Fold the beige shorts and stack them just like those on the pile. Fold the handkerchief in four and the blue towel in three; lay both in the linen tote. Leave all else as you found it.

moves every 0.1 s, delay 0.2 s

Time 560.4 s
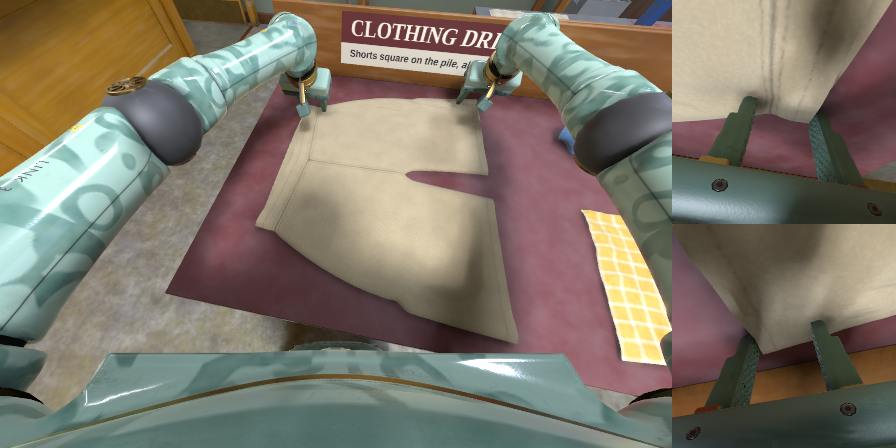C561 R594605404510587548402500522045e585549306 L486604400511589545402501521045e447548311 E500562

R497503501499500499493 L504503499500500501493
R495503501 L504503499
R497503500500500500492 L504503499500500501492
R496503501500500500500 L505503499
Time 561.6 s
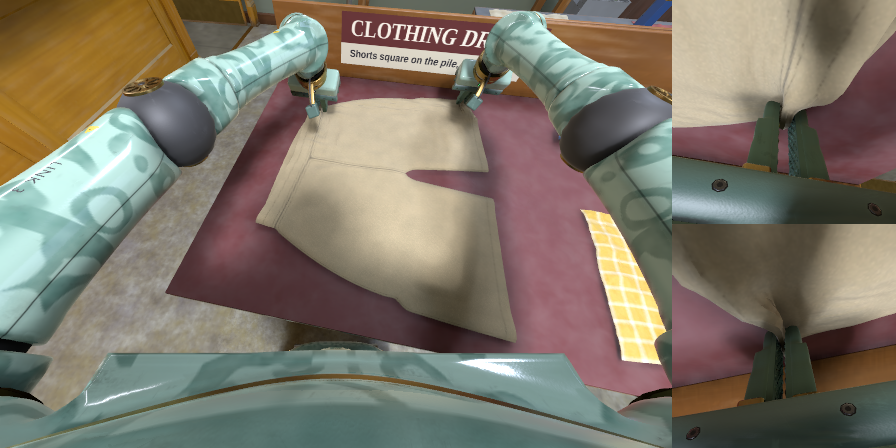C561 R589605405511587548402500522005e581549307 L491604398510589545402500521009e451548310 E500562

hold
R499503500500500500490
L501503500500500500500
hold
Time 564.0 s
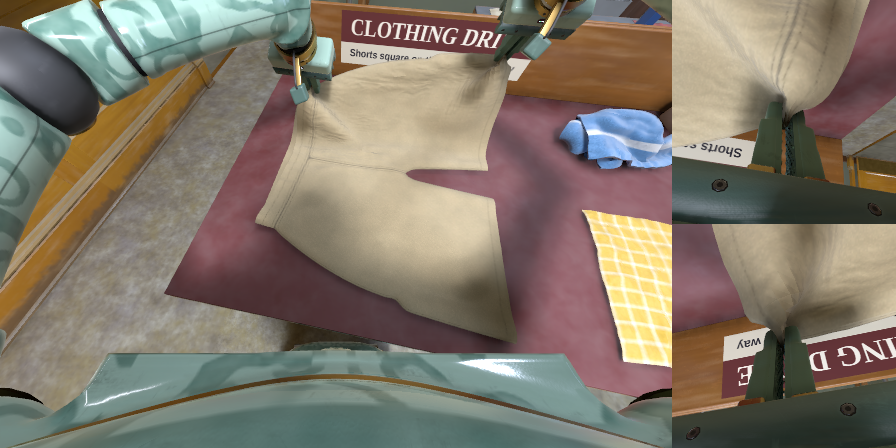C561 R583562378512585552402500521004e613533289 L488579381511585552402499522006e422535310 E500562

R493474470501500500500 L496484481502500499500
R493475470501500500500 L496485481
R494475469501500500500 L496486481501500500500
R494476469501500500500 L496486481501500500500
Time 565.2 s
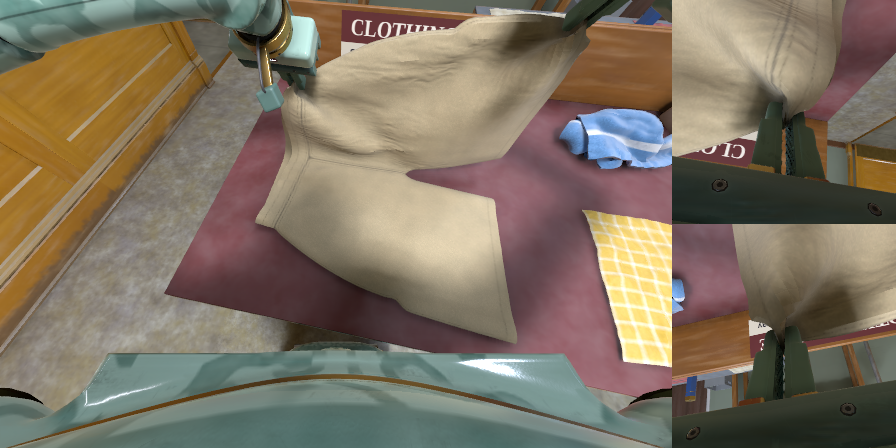C561 R574536340513581557402500521004e624519273 L483563357513581557402500522006e407525304 E500562

R495500475 L497500484
R495504478500500500500 L498502486501499500500
R496505481 L498503489
R497503488500500500500 L498502493
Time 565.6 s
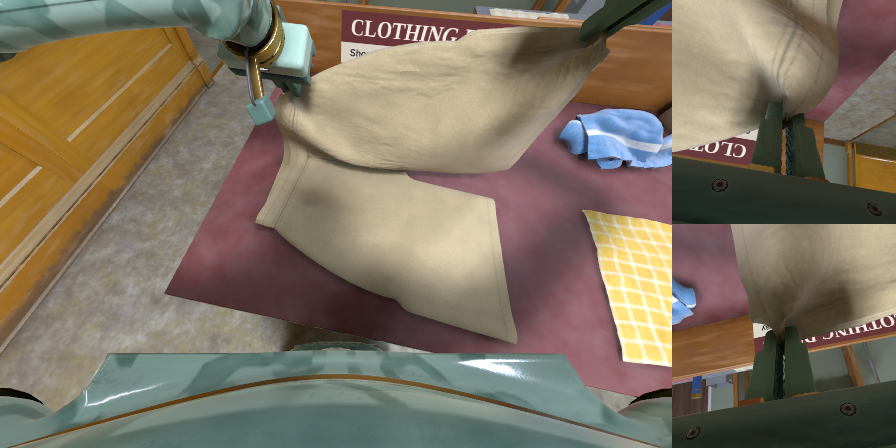C561 R572536330513580558402500521004e626517268 L481563351512580558402500521006e404523302 E500562

hold
hold
hold
hold
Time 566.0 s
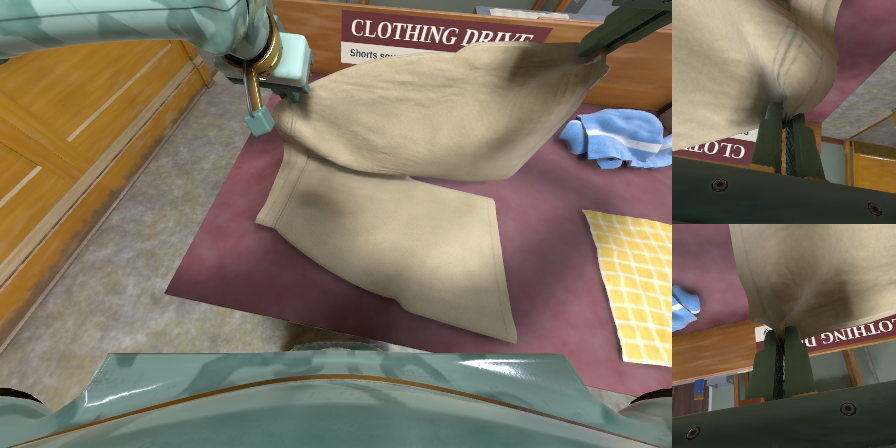C561 R571537327513581558402500521004e627517267 L481564349512580559402499521006e403523302 E500562

hold
hold
hold
hold
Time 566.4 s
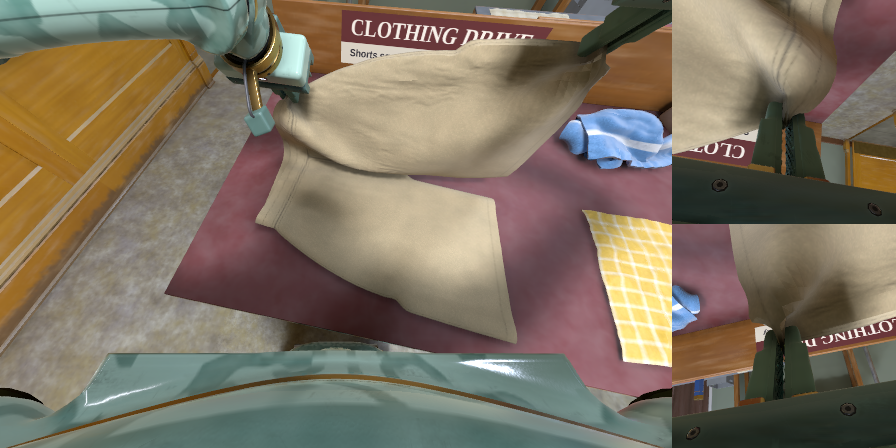C561 R571537327513581558402500521004e627517267 L481564349512580559402499521006e403523302 E500562

hold
hold
hold
hold
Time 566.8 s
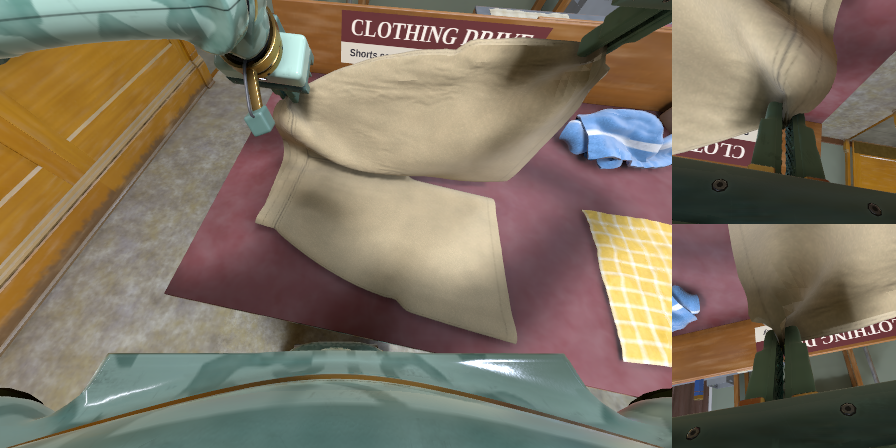C561 R571537327513581558402500521004e627517267 L481564349512580559402499521006e403523302 E500562

R500499501 L499499500 B499500500
R499499502 L499499502 B498500499
R499499503 L498499503 B496500498
R499499504 L498499503 B495501498
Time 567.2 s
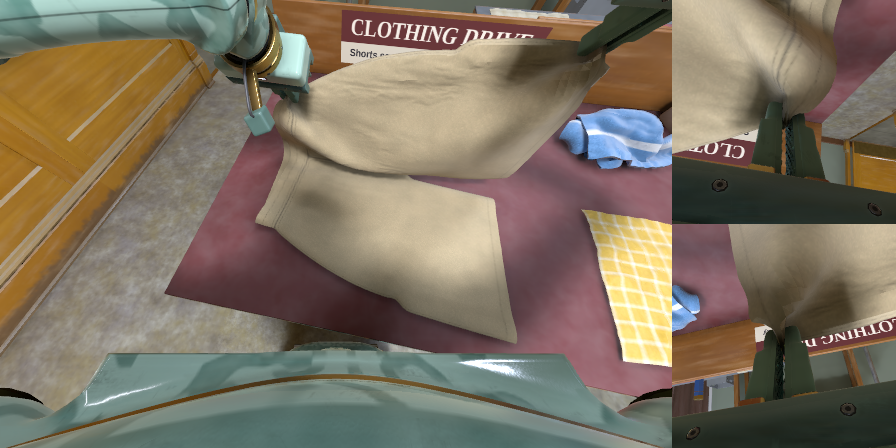C561 R571537327513581558402500521004e626517267 L481564350512580558402499521006e403523302 E500562

R498499506500499500500 L497499504500499500500 B495501497
R497499507 L496499505 B494501496
R497499509 L497500507500499500500 B493500496
R497499510501499500500 L497499507 B491500496
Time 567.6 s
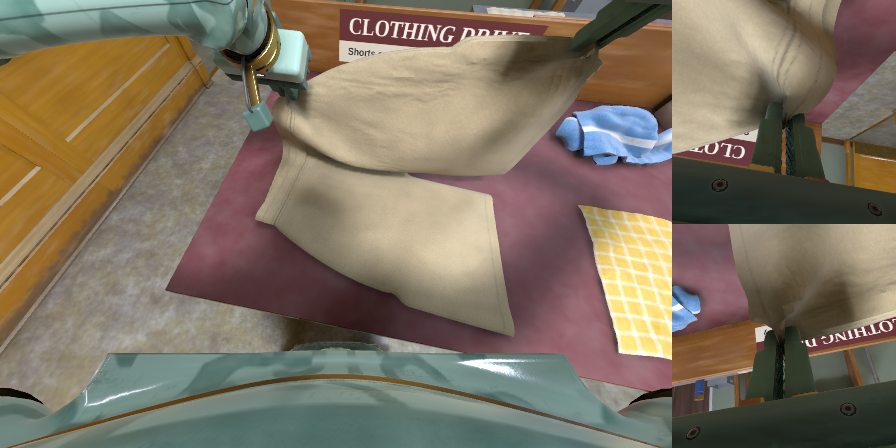C561 R570537330512581558402500521004e626517269 L480564352512580558402500520006e403524302 E500562

R497499511 L496499508501499500500 B490501496
R496499511500499500500 L495499509 B489501495
R495498513500499500500 L494499509500499500500 B489501494
R496499514500498500500 L494499510500498500500 B488501494
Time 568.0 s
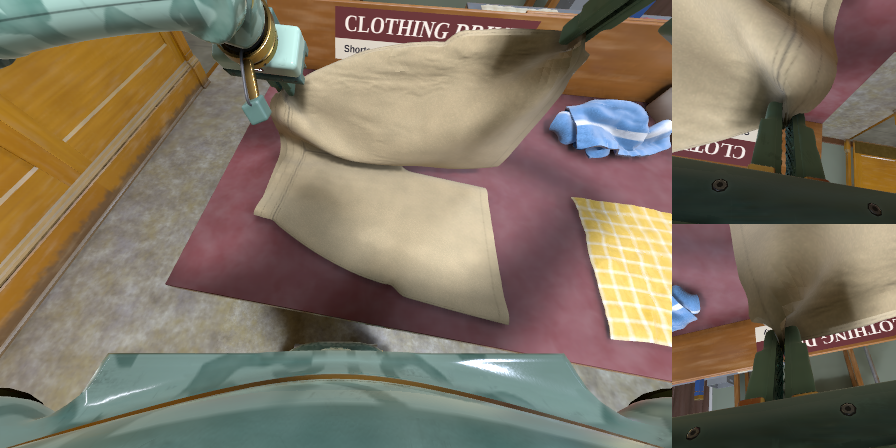C561 R569537335511581558402500519004e624517273 L478564356511580559402499519006e403525302 E500562

R496499515 L494499511500498500500 B487501493
R494499515501499500500 L493499512 B487501493
R494499516501498500500 L493499512500499500500 B486502493
R494500518 L493500513500498500500 B485502493
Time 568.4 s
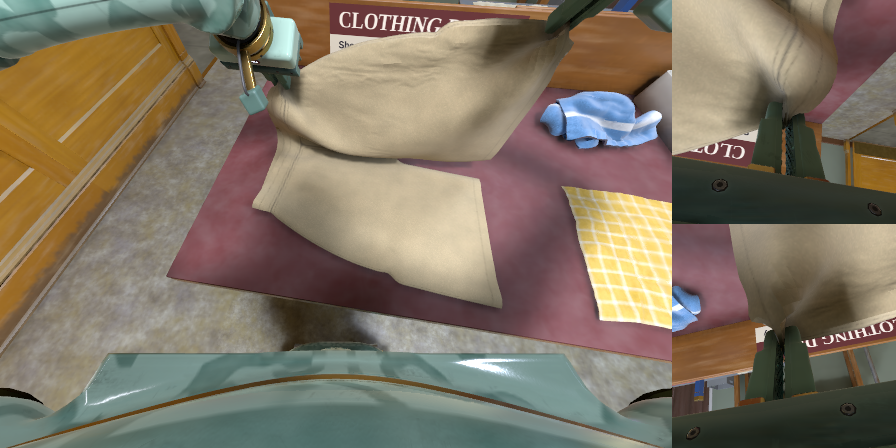C561 R567537342510581558402500518004e621517277 L476564361510580559402500517006e402526302 E500562

R493499518500498500500 L493499513 B484502492
R493498518 L493498513501498500500 B484501492
R494498519501498500500 L492499514 B484501491
R493499519 L491500514500498500500 B484501491
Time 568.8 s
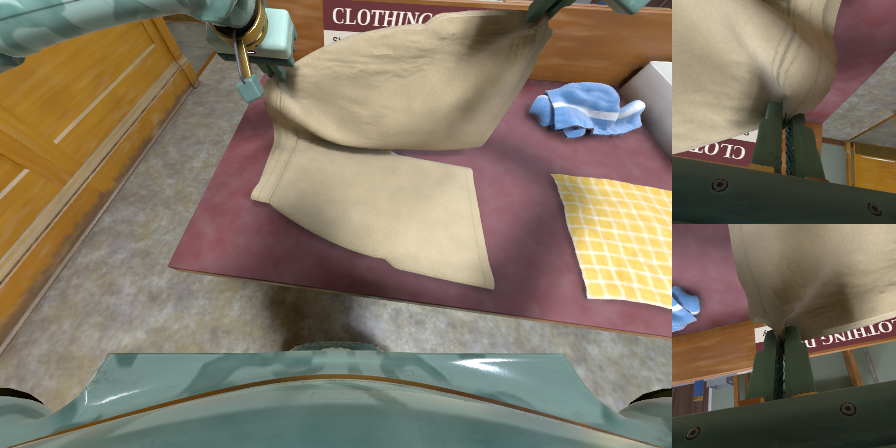C561 R564537351508581558401500515004e617518283 L472564367509580559401500515006e403527303 E500562

R493499520500498500500 L491500514500498500500 B483502491
R492499520 L492498514501498500500 B482502492
R492499519501498500500 L491498514501498500500 B482502492
R492499519501498500500 L491499514500498500500 B483502491
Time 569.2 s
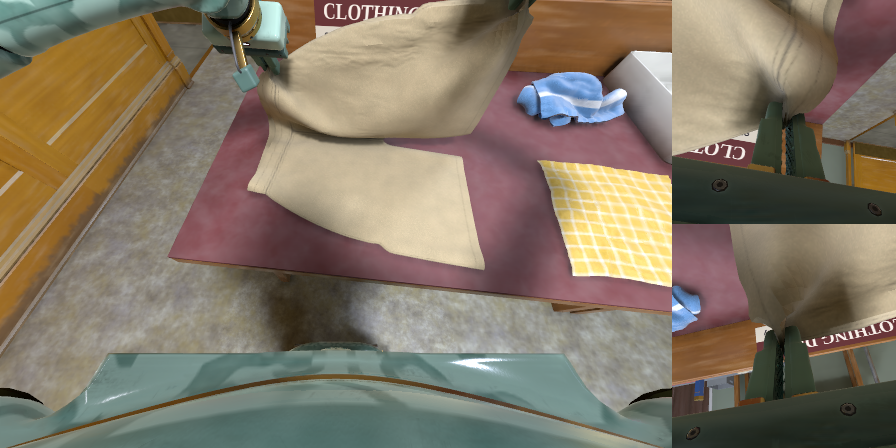C561 R561537359507581558401500512004e612519287 L469564373507580559401500512006e403528303 E500562

R492499520 L491499515500498500500 B483502491
R491499521500498500500 L491500515 B483501491
R491498519 L490499514500498500500 B482501491
R492498519501498500500 L491498514 B483502491
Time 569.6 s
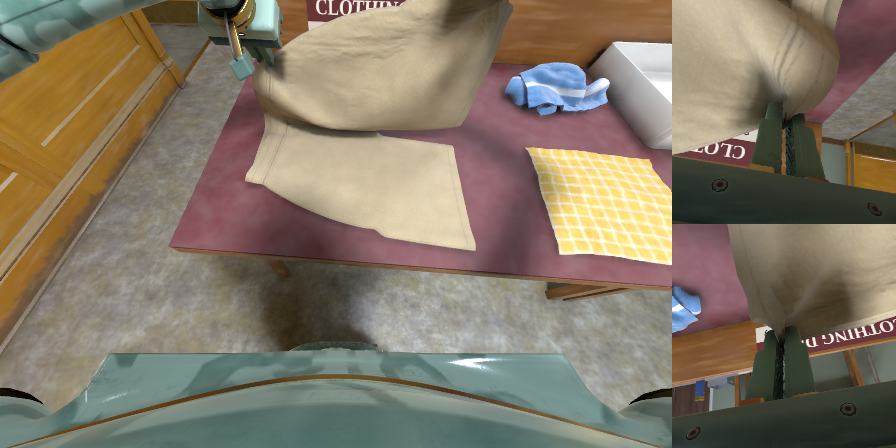C561 R557537369505581559400500509004e606520294 L465564380506580559400500510006e404529304 E500562

R492499519 L491499513501498500500 B483502492
R491500519501498499500 L490500514501498500500 B483502492
R492499518 L491499513 B483501492
R493497516500498500500 L492497512500498500500 B484501492
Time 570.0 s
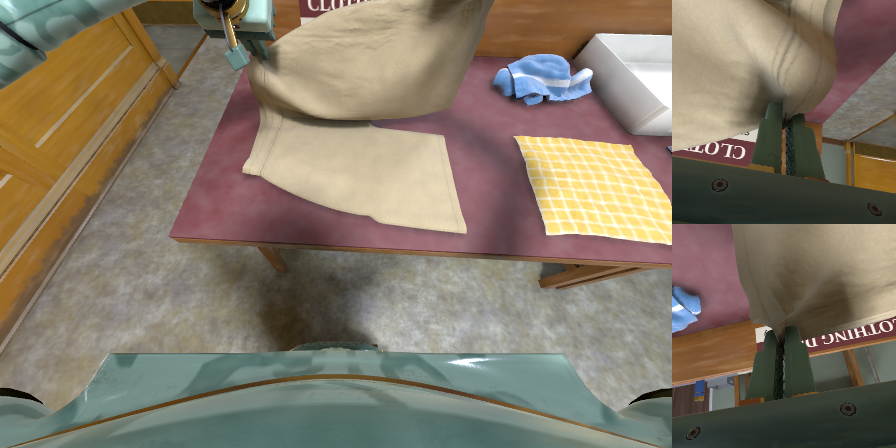C562 R554537376504581559400500507004e600520297 L461564386504580560400500507006e406530304 E500562

R493498517 L491499512 B485501492
R492500517501499500500 L491500512500498501500 B486502492
R491500515501499500500 L492500511 B486502493
R493499514500498500500 L493499510501499500500 B487501493
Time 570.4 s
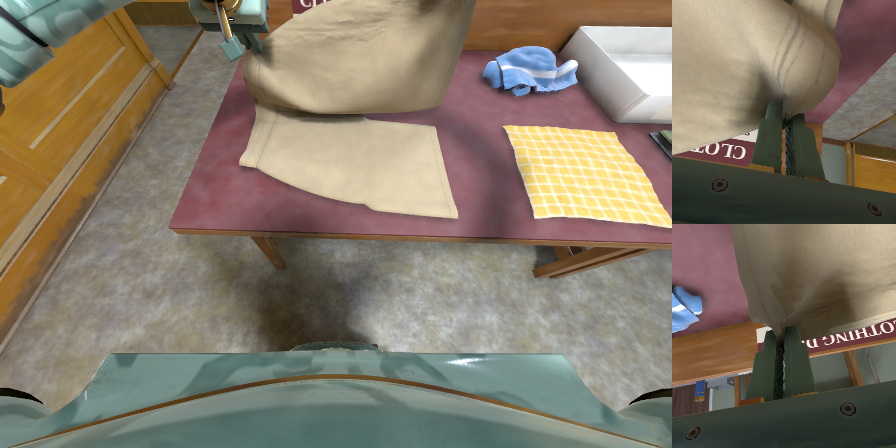C561 R551537384503581559400500505004e593521301 L458564391503580560400500505006e408530305 E500562

R493498513 L493498509 B487501494
R494499513501499500500 L493498509500498500500 B488501494
R493499512501499500500 L493499508 B489501494
R494498510 L494498507 B490501495
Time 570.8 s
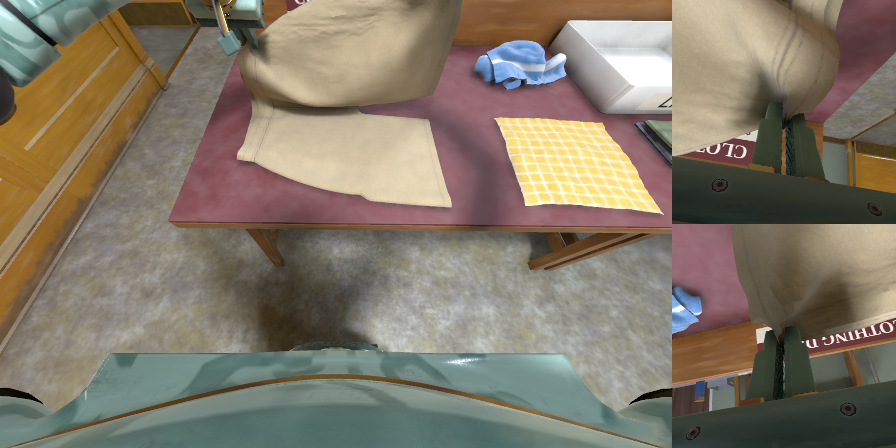C561 R548537390502581559400500503004e587521304 L455564396502580560400500503006e410531306 E500562

R496499509500499500500 L495499507500499500500 B491501496
R495499508 L495499506 B492501496
R496498507 L496499505 B493501496
R497499506 L497500504 B494500497
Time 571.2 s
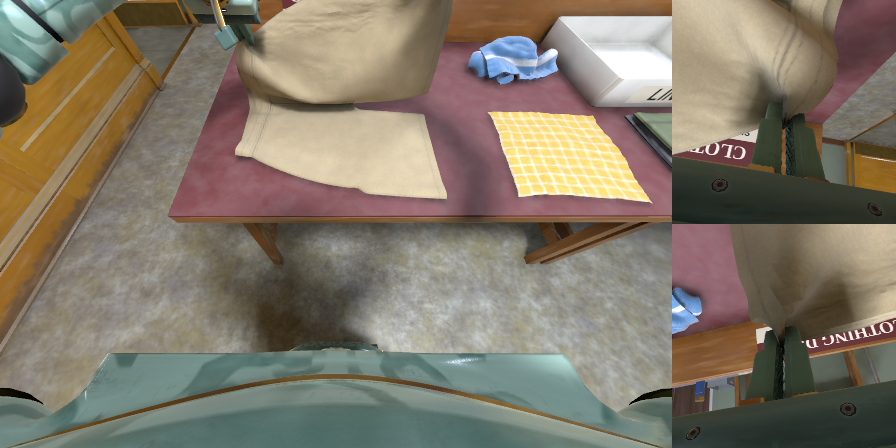C561 R546537395501581559400500502004e581520306 L453564399501580560400500502006e412531307 E500562

R497499504501499500500 L497499503501499500500 B495500497
R498499503 L498499502 B496500498
R499499503 L498499502 B497501498
hold
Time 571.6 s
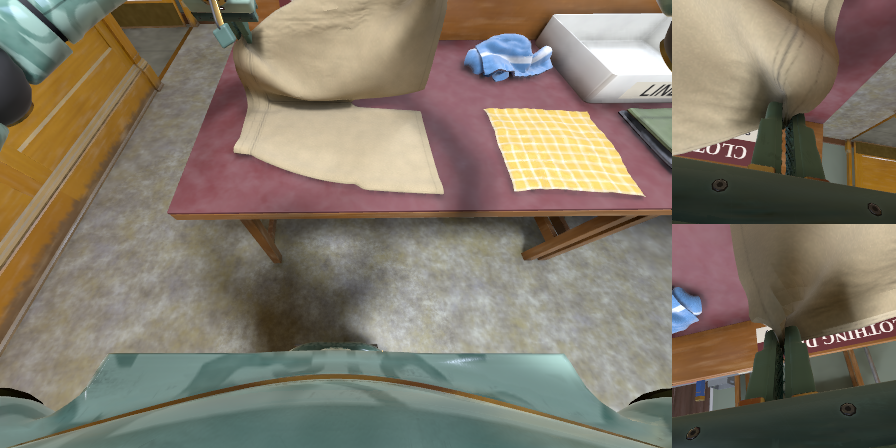C561 R544537397500580560400499501004e578520306 L451564401501580560400500501006e413531307 E500562

R499499500 L499499500
hold
hold
hold
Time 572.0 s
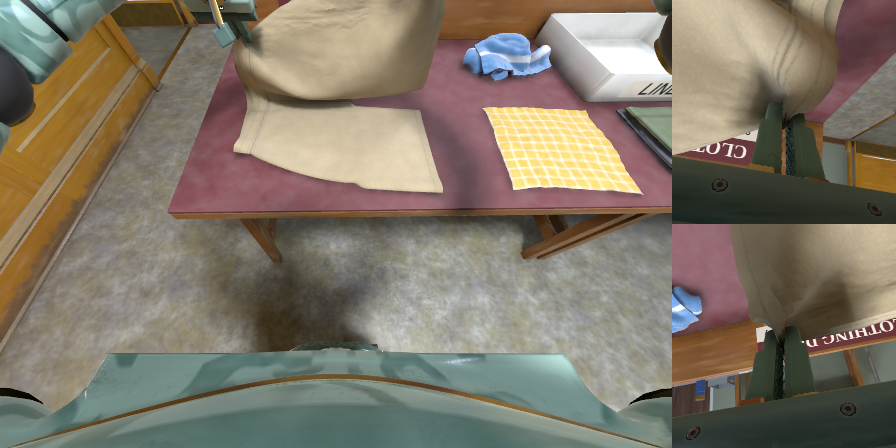C561 R544537398500580560400500501004e578520307 L451564401501580560400500501006e413531307 E500562

hold
hold
hold
hold
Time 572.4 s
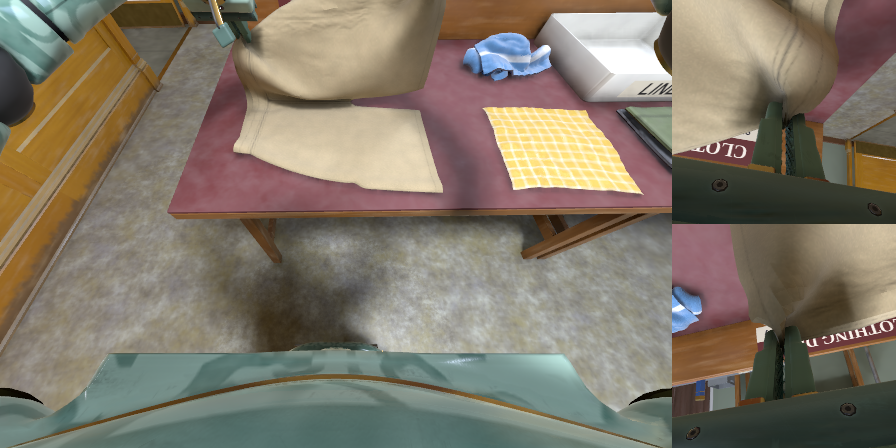C561 R544537398500580560400500501004e578520307 L451564401501580560400500501006e413531307 E500562

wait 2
R499501491501500500500 L499500495
R499504483502500499500 L498502490501499500500
R500506478 L498503486
R500508476501500500500 L499504485501500500500
R500510474 L500505484
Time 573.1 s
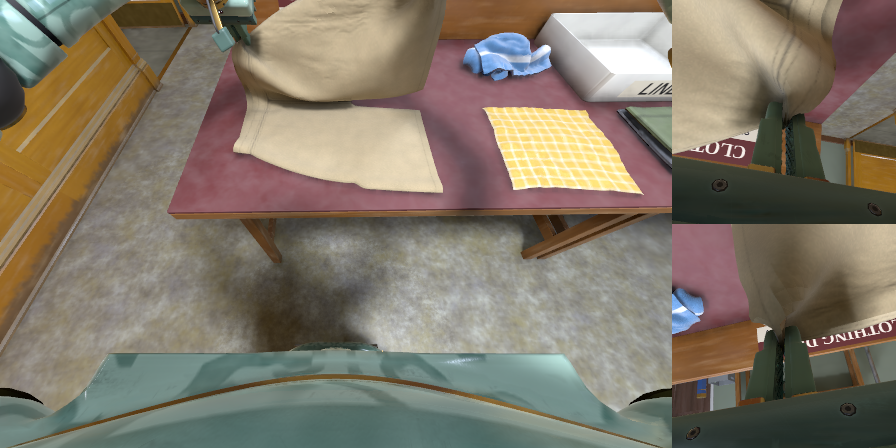C561 R544539392501579562400500501004e584522305 L451565398500579561400500500006e409532306 E500562

R501512472501500500500 L500506483501500500500
R501513471501500500500 L500506482502500500500
R500515471501500500500 L500507482502500500500
R500518470501499500500 L500509482502500500500
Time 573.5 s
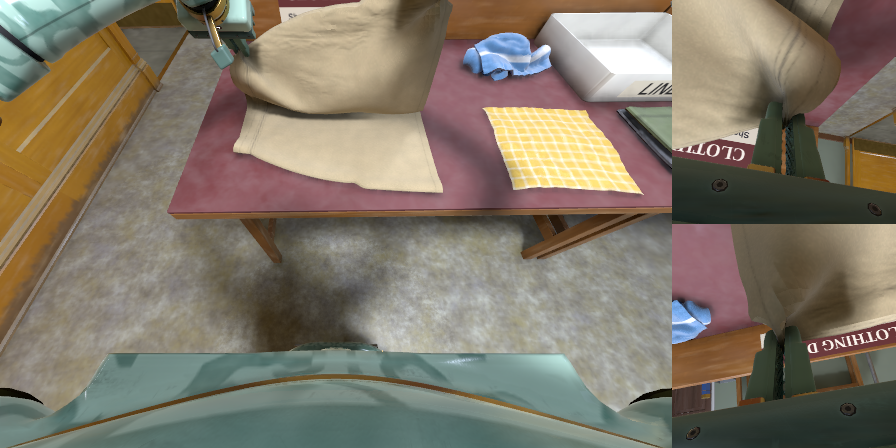C561 R544545380501577563400500501004e595525301 L451568390500578563400500501006e402534303 E500562

R500519469502500500500 L500510482
R500521469 L500510481501500500500
R500523470501500500500 L500511481502500500500
R500524471502500500500 L500512482502500500500
